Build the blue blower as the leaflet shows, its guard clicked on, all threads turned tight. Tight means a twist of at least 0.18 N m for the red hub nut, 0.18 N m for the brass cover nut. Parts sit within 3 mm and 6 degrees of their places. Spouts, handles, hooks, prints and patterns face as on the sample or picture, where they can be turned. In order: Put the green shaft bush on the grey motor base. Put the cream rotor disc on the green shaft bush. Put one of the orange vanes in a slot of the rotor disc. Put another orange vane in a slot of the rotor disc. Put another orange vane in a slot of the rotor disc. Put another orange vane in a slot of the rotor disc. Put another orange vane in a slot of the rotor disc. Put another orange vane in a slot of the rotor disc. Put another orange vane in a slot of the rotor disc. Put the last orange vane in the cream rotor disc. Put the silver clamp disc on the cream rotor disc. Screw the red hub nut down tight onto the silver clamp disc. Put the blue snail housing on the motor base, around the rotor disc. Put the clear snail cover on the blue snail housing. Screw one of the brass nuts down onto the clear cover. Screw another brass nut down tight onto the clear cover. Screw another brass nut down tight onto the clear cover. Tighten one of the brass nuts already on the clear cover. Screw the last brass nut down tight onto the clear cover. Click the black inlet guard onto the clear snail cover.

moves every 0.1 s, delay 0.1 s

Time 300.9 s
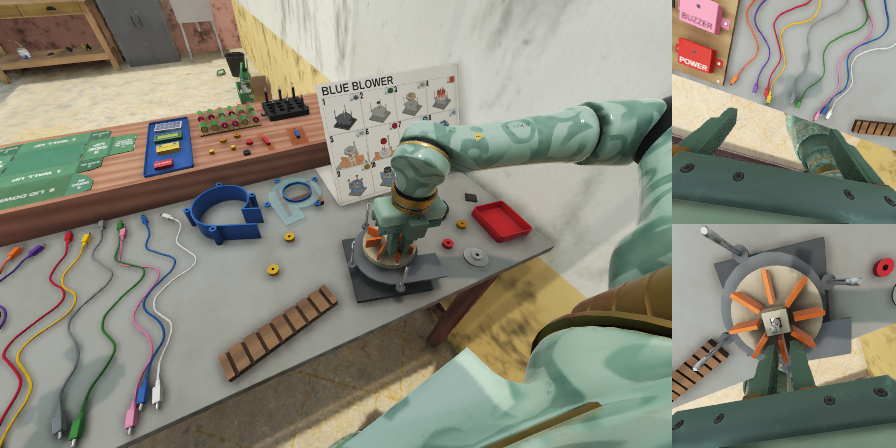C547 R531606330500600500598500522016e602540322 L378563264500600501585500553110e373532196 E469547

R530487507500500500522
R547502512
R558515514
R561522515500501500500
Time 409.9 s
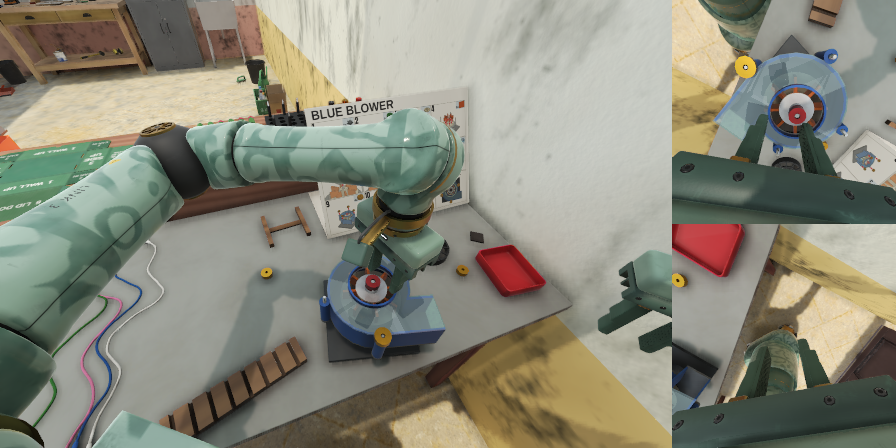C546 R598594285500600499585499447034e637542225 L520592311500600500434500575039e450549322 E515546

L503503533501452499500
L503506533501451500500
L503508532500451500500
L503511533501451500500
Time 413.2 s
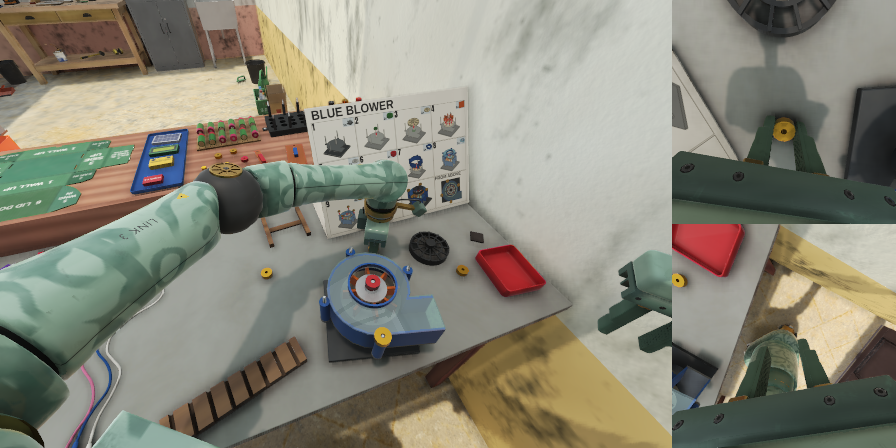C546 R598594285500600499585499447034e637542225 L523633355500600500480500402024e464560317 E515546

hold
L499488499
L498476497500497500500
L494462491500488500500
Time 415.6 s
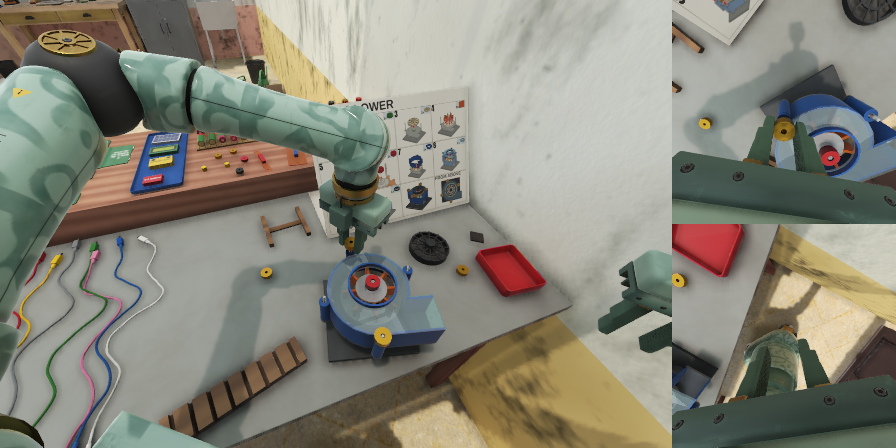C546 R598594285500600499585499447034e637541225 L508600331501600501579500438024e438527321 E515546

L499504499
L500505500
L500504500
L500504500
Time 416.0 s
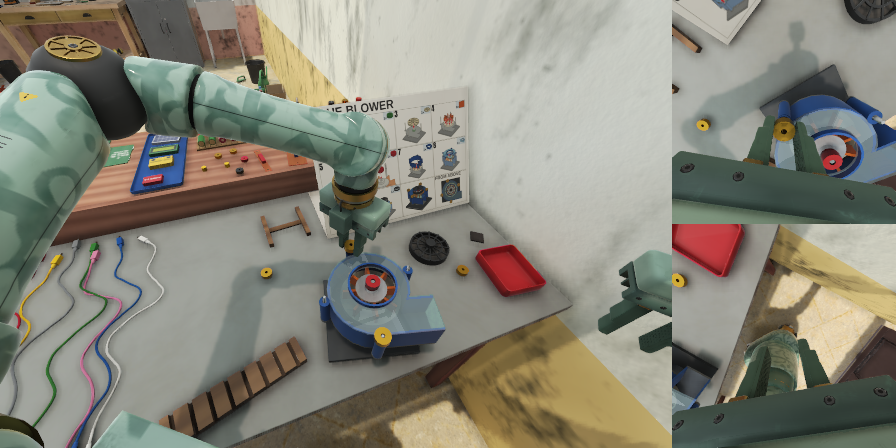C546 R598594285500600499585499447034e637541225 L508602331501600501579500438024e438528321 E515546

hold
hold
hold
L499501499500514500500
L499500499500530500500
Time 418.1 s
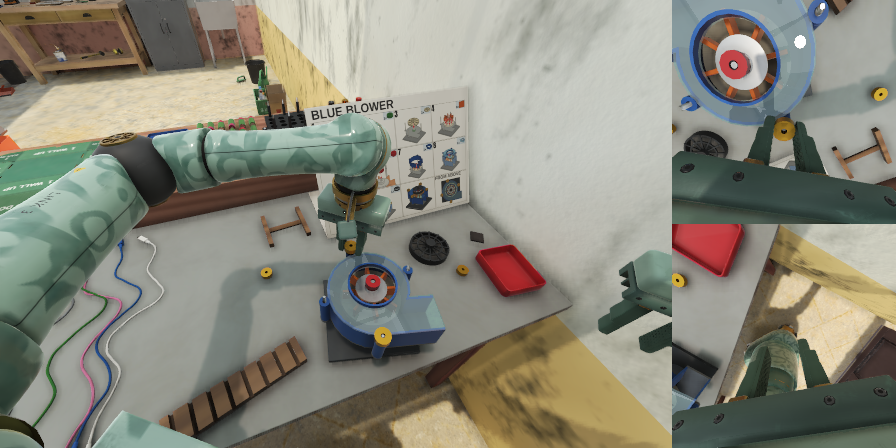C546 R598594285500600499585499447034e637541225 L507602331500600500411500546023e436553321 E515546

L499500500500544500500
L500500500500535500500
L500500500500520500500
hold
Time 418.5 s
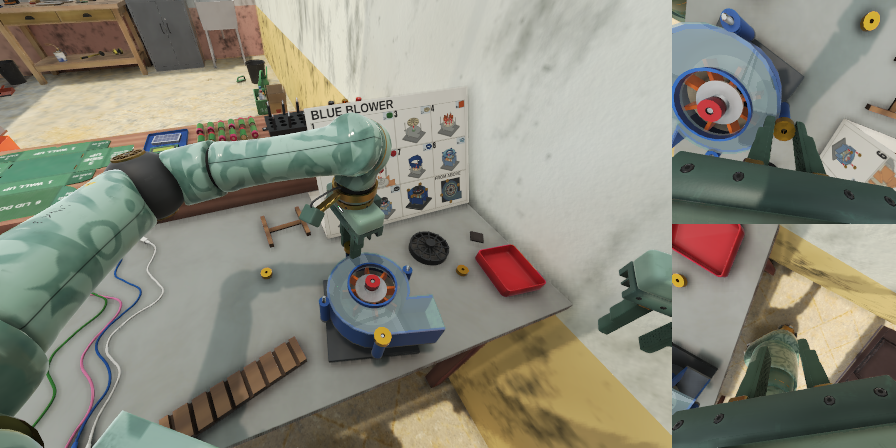C546 R598594285500600499585499447034e637541225 L507602331500600500457500590023e436558321 E515546

hold
L499500500501498500510
L499500500501495500500
L499500500500483500500
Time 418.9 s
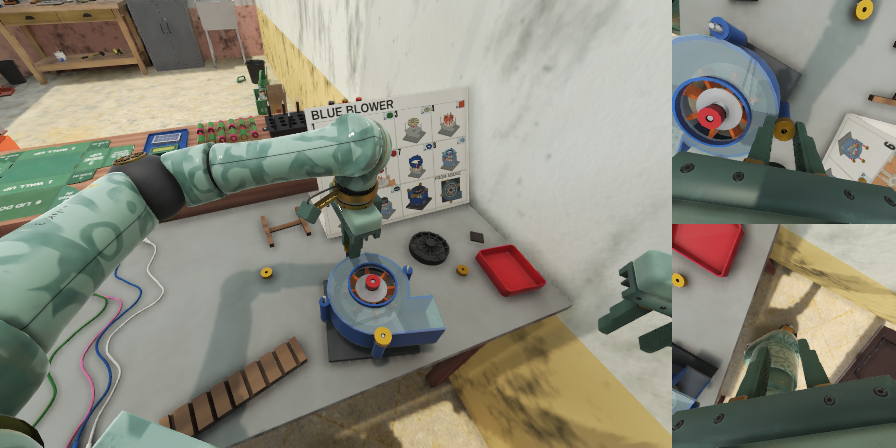C546 R598594285500600499585499447034e637542225 L507602331500600500462500592025e437558320 E515546

L500499499500470500500
L500499499500458500500
L500499499500449500500
L500500499500446500500
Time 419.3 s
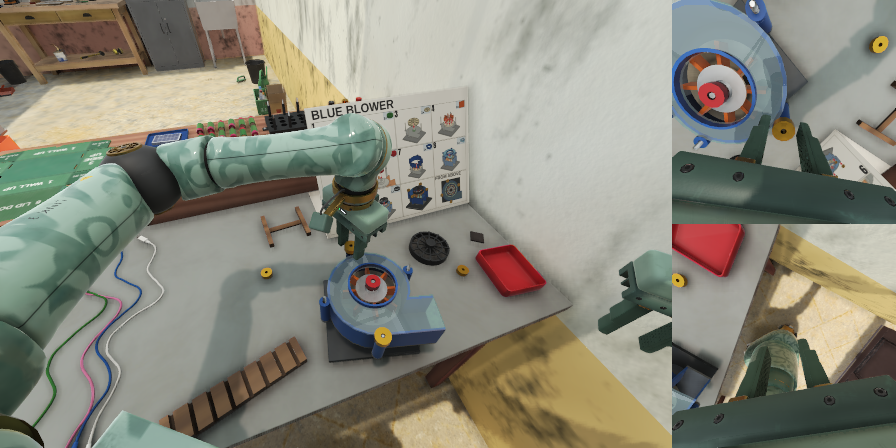C546 R598594285500600499585499447034e637541225 L507602331500600501427500569033e436554321 E515546

L500500499500446500500e498489501
L500499500500446499500
L500499500500445500500
L499499499500445500500
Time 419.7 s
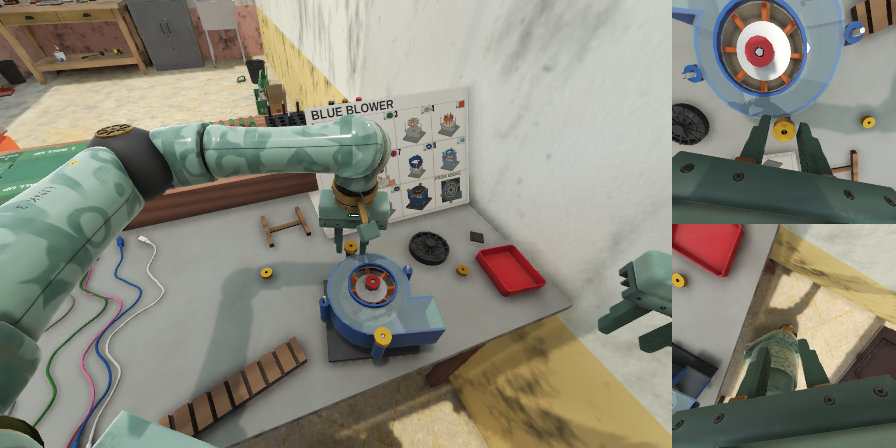C546 R598594285500600499585499447034e637542225 L508603331501600501400501494033e435549322 E515546

L500499499500446500500
L500499500500447500500
L500499500500446500500
L500500499500446500500
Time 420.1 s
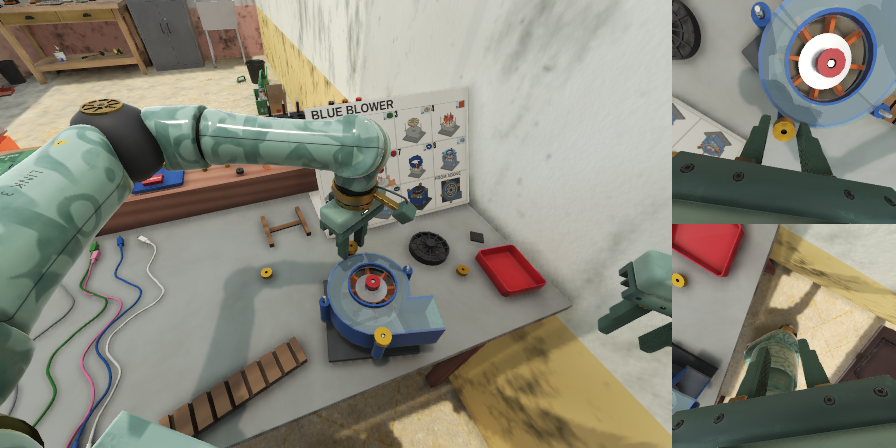C546 R598594285500600499585499447034e637542225 L508602331500600501437501422033e436542322 E515546

L500500499500446500500
L500499500500445500500
L499499500500446499500
L499499499500447499500
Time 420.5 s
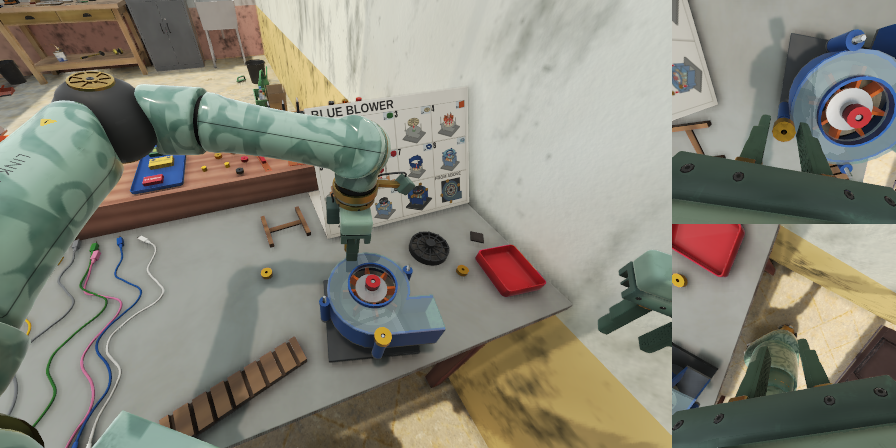C546 R598594285500600499585499447034e637542225 L508602331500600501515501401033e437534322 E515546

L500499499500446500500
L500499499500446500500
L500500500500446500500
L500500500500446500500
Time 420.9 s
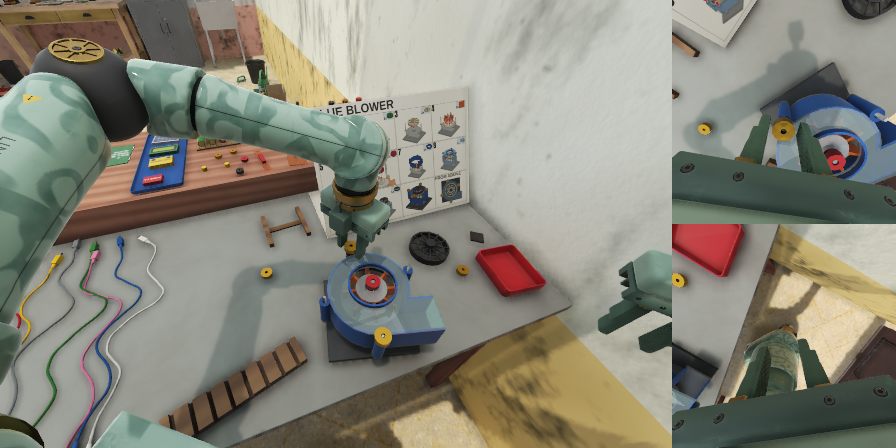C546 R598594285500600499585499447034e637542225 L508602331501600501582500443033e439527321 E515546

L500499500500447500500
L499499499500455500500
L499499499500463500500
L500499499500478499500
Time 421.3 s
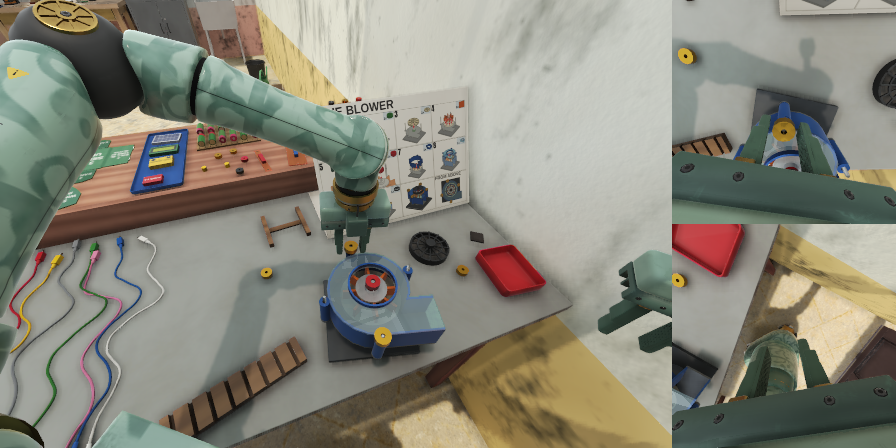C546 R598594285500600499585499447034e637542225 L508602331500600501599500517033e442520319 E515546

L500499500500491499467
L499500500500498500500
L500500499500504500500
L500500499500516500500
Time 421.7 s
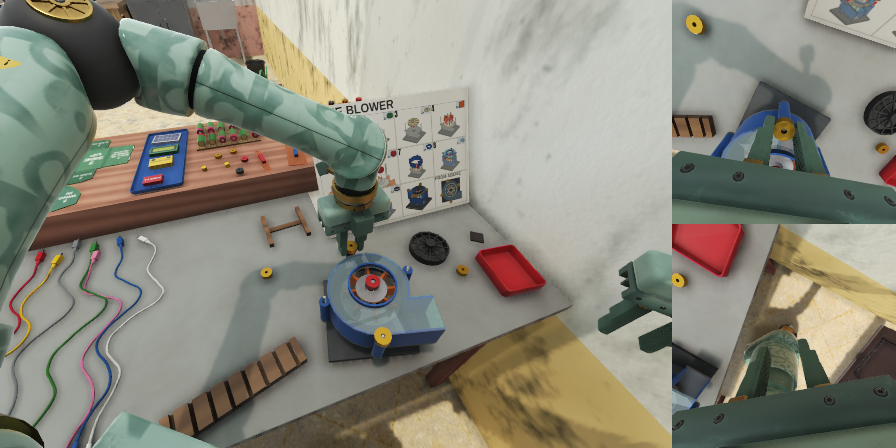C546 R598594285500600499585499447034e637542225 L508602331501600501593499537023e442519319 E515546

L500500499500529500500
L500500499500542500500
L500500500500550500500
L500500500500554500500
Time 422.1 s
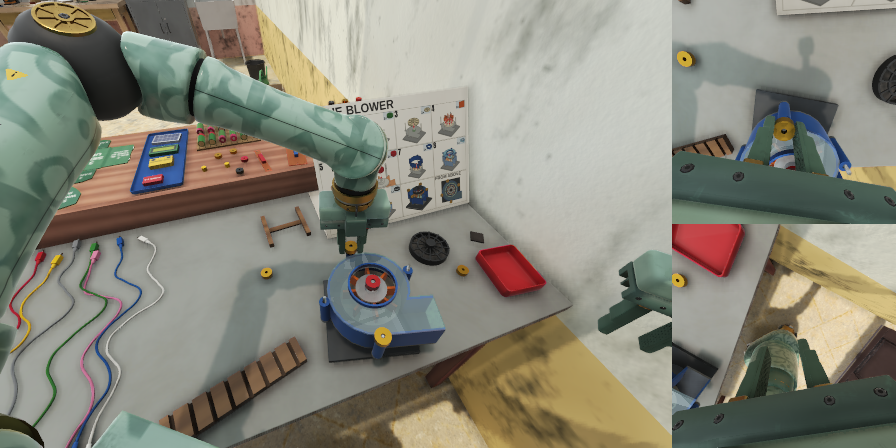C546 R598594285500600499585499447034e637542225 L508602331501600501600499497023e440522320 E515546

L500500500500556500500
L500500500500555500500
L500500500500555500500
L500500500500554500500
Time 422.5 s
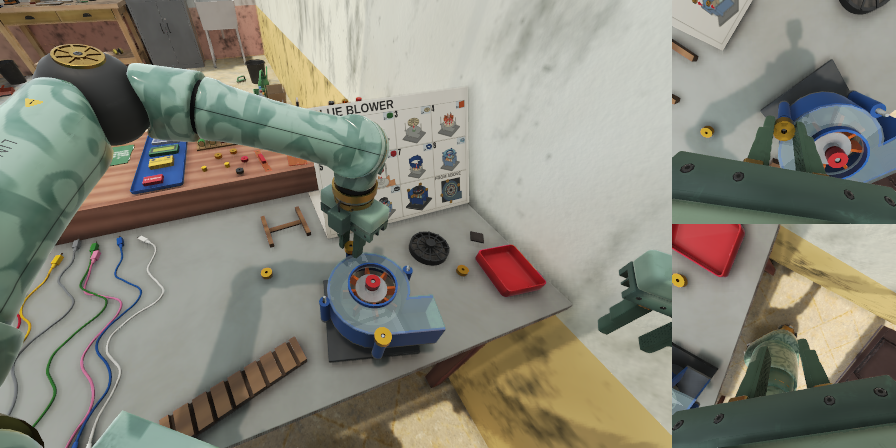C546 R598594285500600499585499447034e637541225 L508602331501600501565500424023e438530321 E515546

L500500500500554500500
L500500500500555500500
L500500500500555500500
L500500499500555500500
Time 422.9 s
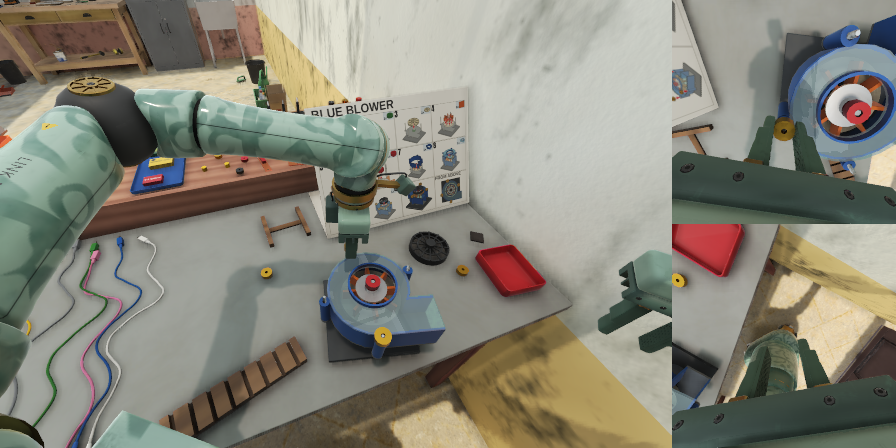C546 R598594285500600499585499447034e637542225 L508602331501600500488500401023e436538322 E515546

L500500499500554500500
L500500499500555500500
L500500499500556500500
L500500499500554500500
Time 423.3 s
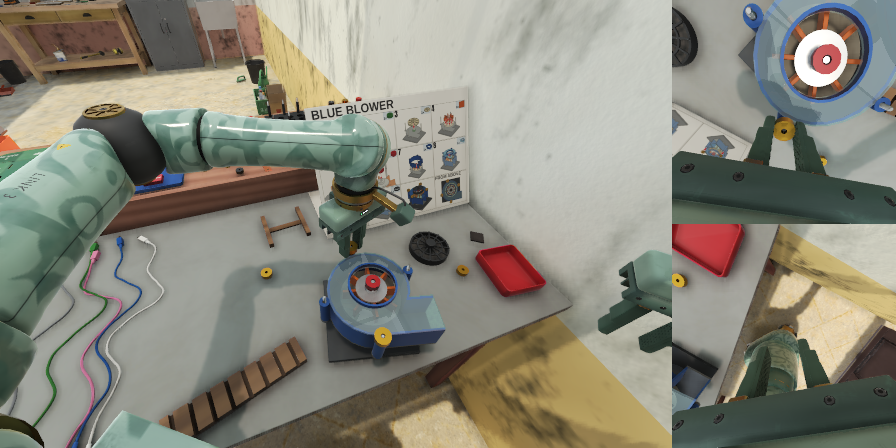C546 R598594285500600499585499447034e637541225 L507602331500600500418500443023e436545322 E515546

L500500499500554500500
L500500499500554500500
L500500499500555499500
L500500499500555500500
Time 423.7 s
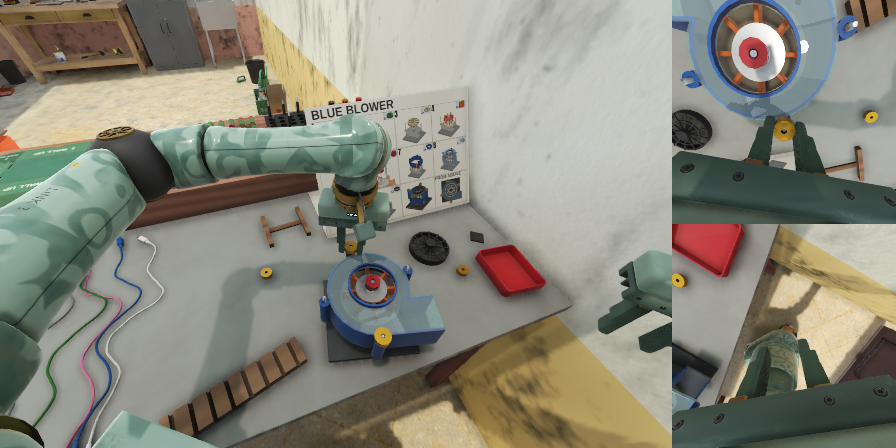C546 R598594285500600499585499447034e637541225 L507603331500600500402500521023e436551322 E515546

L500500500500554500500
L500500500500546500500
L499500500500537500500
L499500500500521500500
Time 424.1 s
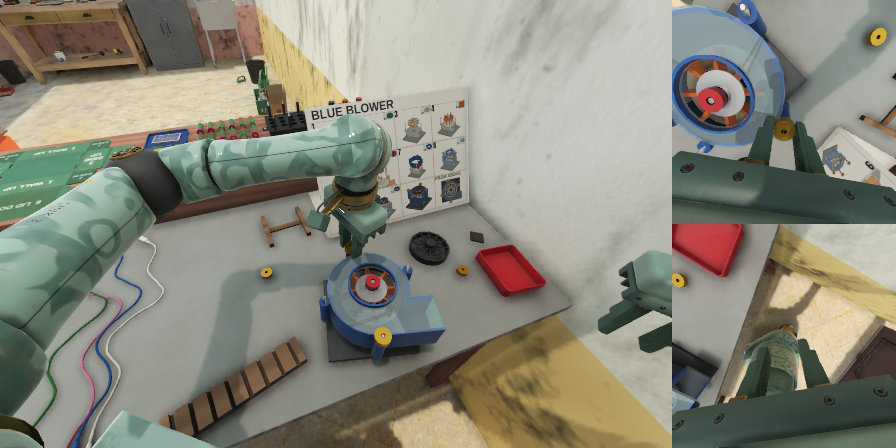C546 R598594285500600499585499447034e637542225 L507603331500600501446499584023e436557321 E515546

L499500500500507500500
hold
hold
L500500500500498500511
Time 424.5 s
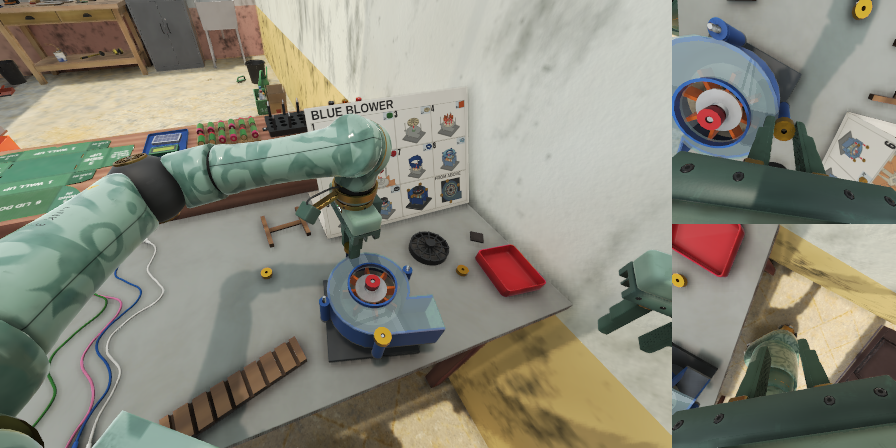C546 R598594285500600499585500447034e637542225 L507603331500600501463500593023e436559320 E515546

L500500500500494500500
L500500499500482500500
L499499499500470500500
L500499499500458500500
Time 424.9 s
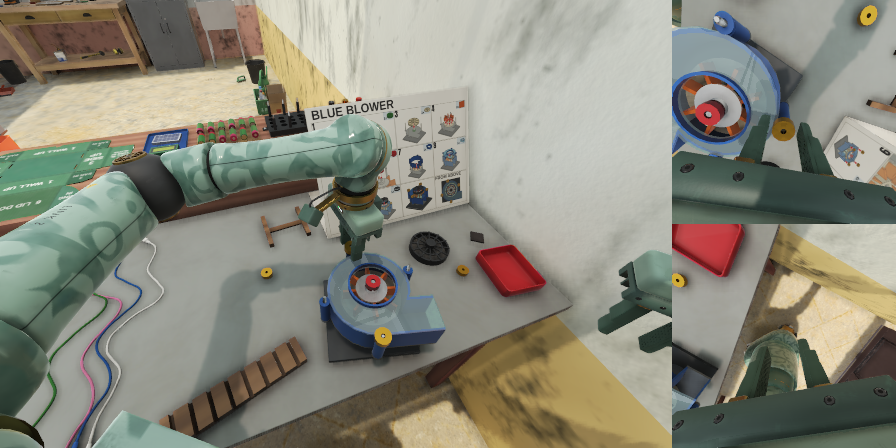C546 R598594285500600499585499447034e637542225 L507603331500600501452499588034e437558320 E515546

L500499499500449500500
L500500500500447499500
L499500500500447499500
L499499499500446500500
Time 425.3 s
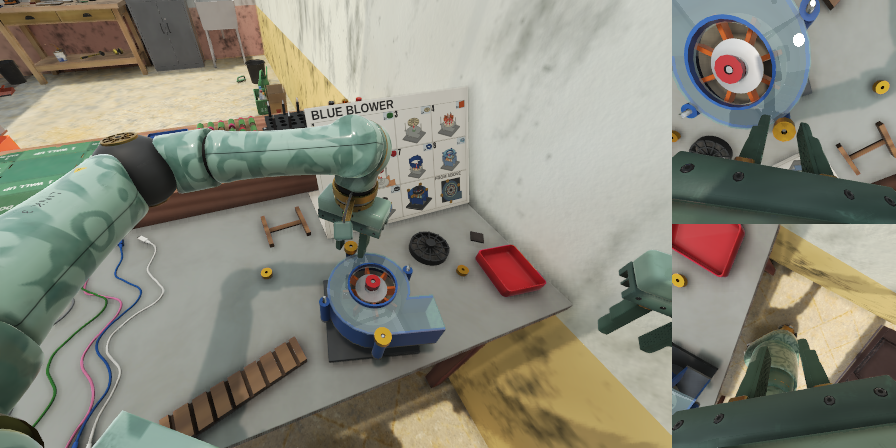C546 R598594285500600499585499447034e637542225 L507603331501600501406500534034e436551321 E515546

L500499499500446500500
L501499499500446500500e501488501
L500499500500445500500
L499500500499445500500
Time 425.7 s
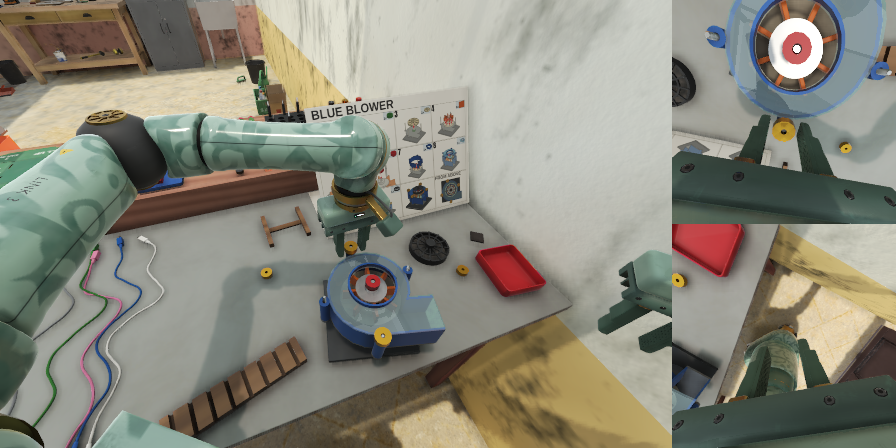C546 R598594285500600499585499447034e637541225 L508603331501600501411501455034e435545322 E515546

L500499500500446500500
L500499499500447500500
L500499499500446500500
L500499500500446500500
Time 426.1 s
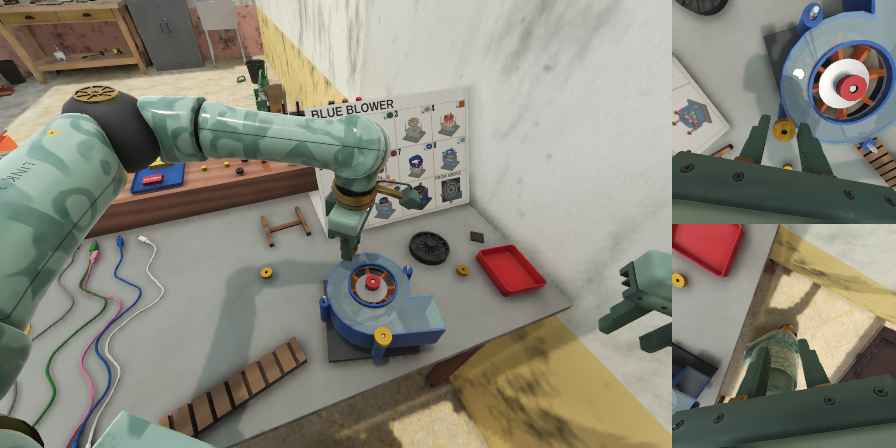C546 R598594285500600499585499447034e637541225 L508602331501600501473501404034e436538322 E515546

L500499500500446500500
L499500499500446500500
L499500499500446500500
L500499500500446500500
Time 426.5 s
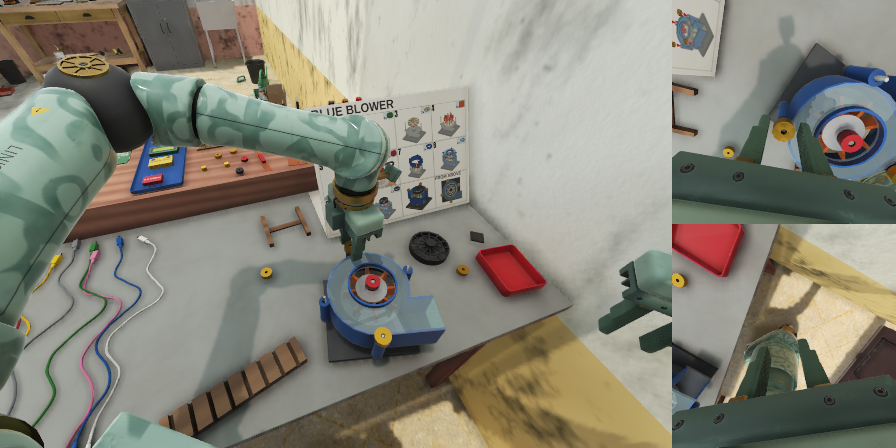C546 R598594285500600499585499447034e637541225 L508602331500600501553501415034e438531321 E515546

L500499500500446499500
L500499499500446499500
L500499499500448500500
L500499500500454500500
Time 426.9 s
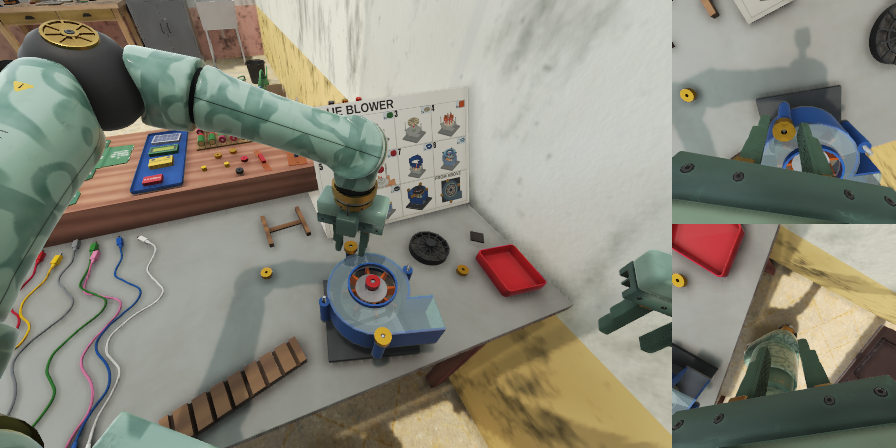C546 R598594285500600499585499447034e637541225 L508602331501600501598499481034e440524320 E515546

L500499500500463500500
L499500499500478500500
L499499499500491500466
hold
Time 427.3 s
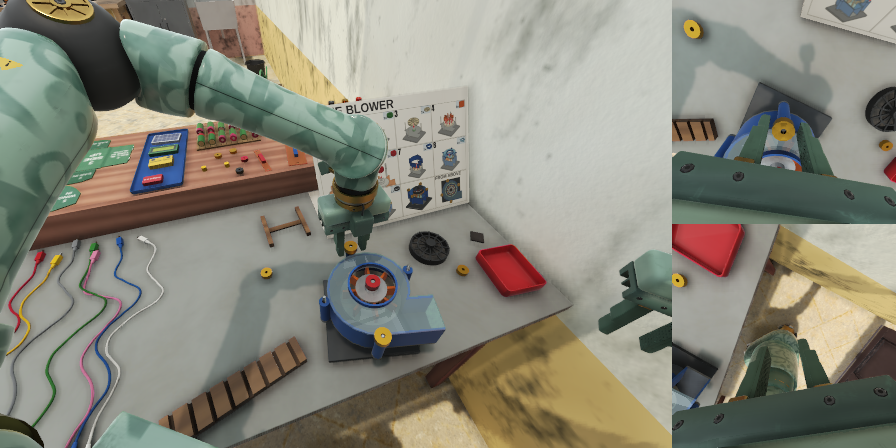C546 R598594285500600499585499447034e637541225 L508602331501600501594499535034e442519319 E515546

L500500500500504500500
L500500500500516500500
L500500500500529500500
L500500500500542500500
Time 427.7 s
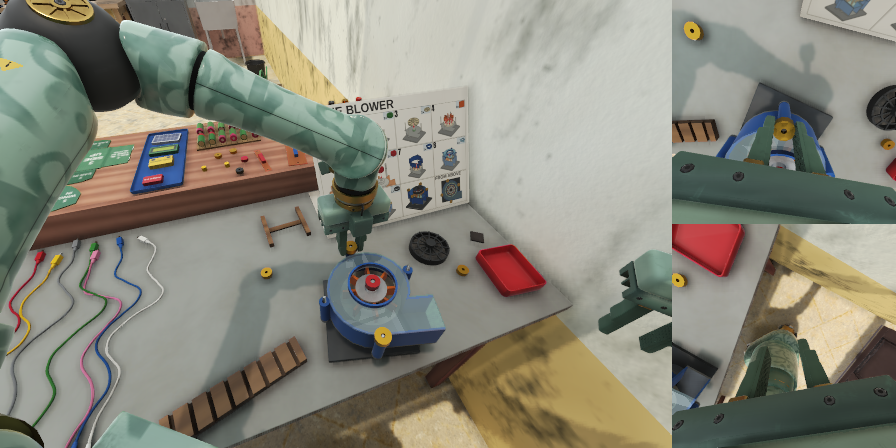C546 R598594285500600499585499447034e637541225 L508602331500600501596499527023e442519319 E515546

L500500500500550500500
L500500500500554500500
L500500500500555500500
L500500500500555500500
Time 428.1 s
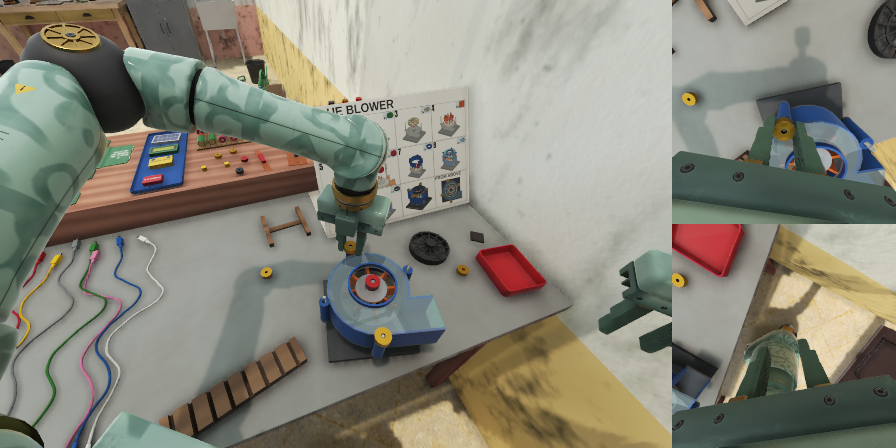C546 R598594285500600499585499447034e637541225 L508602331501600501590500457023e439526321 E515546

L500500500500554500500
L500500500500554500500
L500500500500555500500
L500500500500555500500
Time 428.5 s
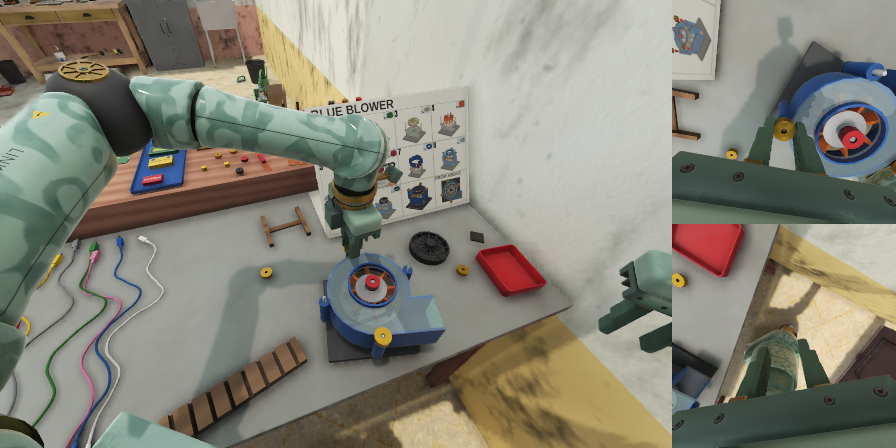C546 R598594285500600499585499447034e637541225 L508602331501600501529500404023e437534322 E515546

L500500500500555500500
L500500500500555500500
L500500500500555500500
L500500500500554500500
